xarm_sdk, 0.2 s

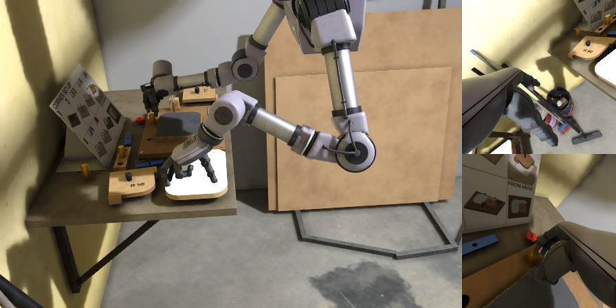R 575 -427 66, 1 -1 -100, 52 -86 1, 37, tips 15 21 124, 23 73 126, 5 72 125, -11 40 62, -27 38 55. L 385 325 207, 0 0 -100, -100 8 0, 96, tips 15 12 123, 26 -105 124, 5 -106 125, -11 -40 66, -27 -38 60. Base. Camera 293 1373 876, -1 -87 -50, -100 4 -5
right.set_servo_cartesian([575.4, -427.1, 65.8, 179.4, -0.1, 31.1])
right.set_gripper_position(325)
right.move_thumb(14.7, 20.9, 124.3)
right.move_index(22.8, 72.7, 125.7)
right.move_middle(5.0, 72.4, 125.4)
right.move_ring(-11.4, 40.5, 61.6)
right.move_little(-27.3, 38.3, 54.8)
left.set_servo_cartesian([385.1, 324.5, 207.0, 179.9, 0.0, -94.8])
left.set_gripper_position(850)
left.move_thumb(15.0, 12.3, 123.0)
left.move_index(25.9, -105.5, 124.4)
left.move_middle(5.0, -106.2, 125.3)
left.move_ring(-11.3, -40.1, 66.3)
left.move_little(-27.0, -37.6, 59.6)
base.move(0.0, 0.0, 0.0)

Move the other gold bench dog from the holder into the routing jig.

right.set_servo_cartesian([553.2, -388.3, 72.0, 179.9, 0.1, 32.9])
right.set_gripper_position(334)
right.move_thumb(14.8, 20.0, 124.5)
right.move_index(23.1, 73.2, 125.7)
right.move_middle(5.0, 73.1, 125.3)
right.move_ring(-11.5, 40.5, 65.5)
right.move_little(-27.3, 37.4, 59.2)
left.set_servo_cartesian([384.7, 324.6, 206.9, 179.9, 0.1, -94.8])
left.move_thumb(15.0, 12.0, 123.1)
left.move_ring(-11.2, -39.9, 66.6)
left.move_little(-27.0, -37.6, 59.5)
